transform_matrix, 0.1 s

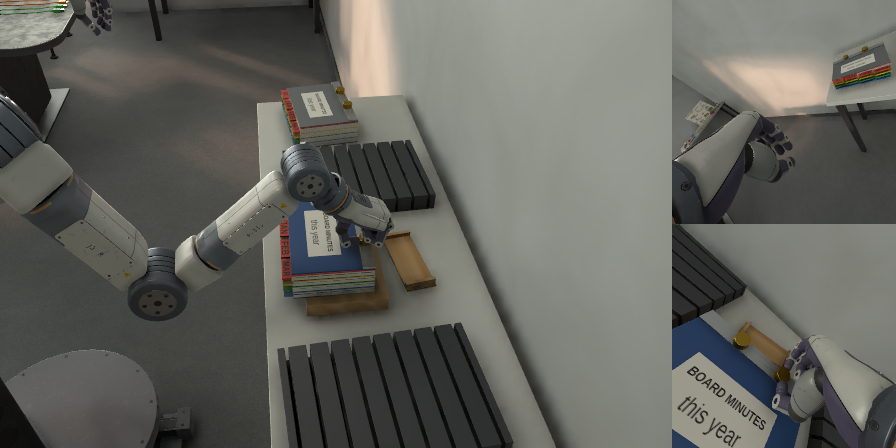R 506 -519 97, 2 -1 -100, 84 -54 3, 8, tips 17 30 106, 18 63 108, 7 43 66, -9 40 58, -21 40 53. L 499 291 283, 17 0 -98, -98 0 -17, 10, tips 15 -35 124, 21 -59 126, 4 -60 125, -12 -60 121, -28 -62 109. Base. Camera -105 -1003 818, 56 51 -65, 68 -74 0
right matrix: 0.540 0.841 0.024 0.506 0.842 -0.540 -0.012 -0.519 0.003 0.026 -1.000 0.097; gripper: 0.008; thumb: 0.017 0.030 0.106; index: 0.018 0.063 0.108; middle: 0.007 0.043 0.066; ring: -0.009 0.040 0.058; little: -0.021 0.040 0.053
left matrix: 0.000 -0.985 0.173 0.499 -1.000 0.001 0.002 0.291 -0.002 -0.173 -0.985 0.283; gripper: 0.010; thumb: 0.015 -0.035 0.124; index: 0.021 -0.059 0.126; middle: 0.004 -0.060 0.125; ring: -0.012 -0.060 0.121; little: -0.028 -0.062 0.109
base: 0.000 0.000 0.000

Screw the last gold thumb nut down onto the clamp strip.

right matrix: 0.900 0.435 0.014 0.506 0.435 -0.900 -0.023 -0.518 0.003 0.026 -1.000 0.096; gripper: 0.000; thumb: 0.018 0.040 0.102; index: 0.020 0.051 0.102; middle: 0.007 0.043 0.064; ring: -0.010 0.041 0.057; little: -0.021 0.040 0.052
left matrix: 0.000 -0.985 0.173 0.499 -1.000 0.001 0.003 0.290 -0.003 -0.173 -0.985 0.283; thumb: 0.015 -0.034 0.124; little: -0.028 -0.063 0.109
